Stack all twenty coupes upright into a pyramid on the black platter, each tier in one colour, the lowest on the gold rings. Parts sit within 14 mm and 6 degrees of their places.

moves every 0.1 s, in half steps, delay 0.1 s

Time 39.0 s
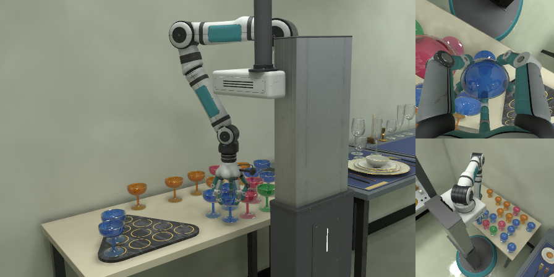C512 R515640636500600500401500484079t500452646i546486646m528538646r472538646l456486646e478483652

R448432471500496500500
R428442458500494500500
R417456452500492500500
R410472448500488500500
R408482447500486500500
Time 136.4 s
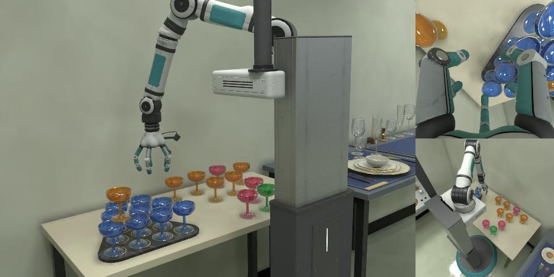C512 R442616664500600499426499433100t500442646i555482646m534547646r466547646l445482647e483462651

R534534598
R532536597
R532538597
R531540593
R529544586
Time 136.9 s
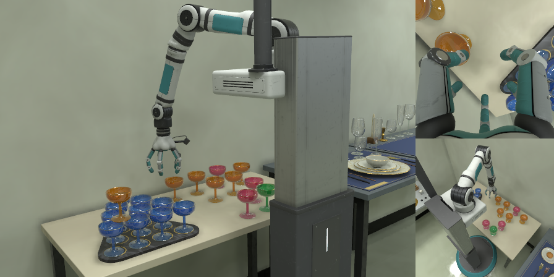C512 R449626691500600499426499433100t500442646i555482646m534547646r466547646l445482647e489473667

R526540570
R521534555
R514522536
R510514522
R505506510
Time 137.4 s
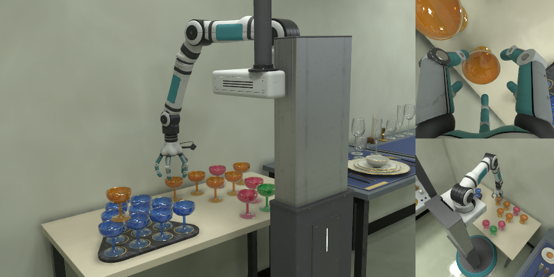C512 R454635706500600499426499433100t500442646i555482646m534547646r466547646l445482647e493484675

hold
hold
hold
R501520498t500502500i497501500m498498500r502498500l503501500
R501540498t500506500i492503500m495493500r505493500l508503500
R503546500t500503500i497501500m498497500r501498500l503501500
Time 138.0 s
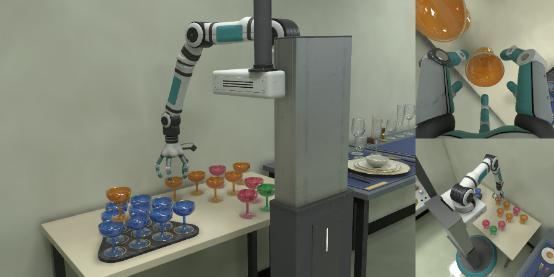C512 R454639707500600499426500433098t500442646i554482647m533546646r467546646l446482647e492488675

R502534501t500504500i495502500m497495500r503495500l505502500
R503518500t500500501i501500500m501501500r499501500l499500500
hold
Rt500499500
Rt500502499i498501500m499498500r501498500l502501500
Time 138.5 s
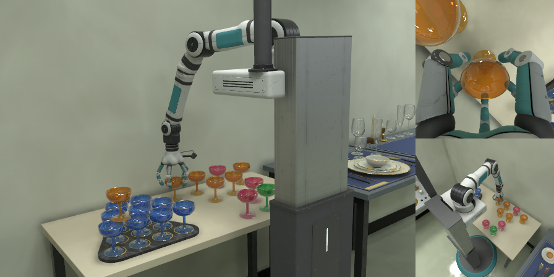C512 R454645707500600499426500433091t500446647i551484647m531543646r469543646l449484647e492493675

Rt500505499i495501500m497496500r503496500l505501500
Rt500505500
Rt500505500i495501500m497496500r503496500l505501500
Rt500504500i501500500r502497500l504501500
Rt500504499i492503498m496494499r504494499l508503498
Rt500510498i484505496m491487497r509488497l516505496
Rt500515496i476507493m486481494r513482494l522507493
R503496500i478507494m487482494r512483494
